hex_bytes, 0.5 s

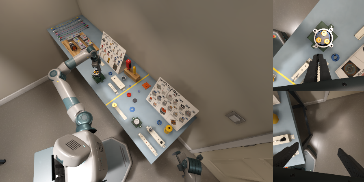R 283 1010 -19, 0 100 0, 34 0 -94, 128. L -386 1012 810, 0 100 -1, -1 1 100, 7. Base. Camera 1173, -1 87 49, 100 1 0

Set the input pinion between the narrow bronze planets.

8008008008008008000009BB8D78FC7E97F97AFFFF800800800
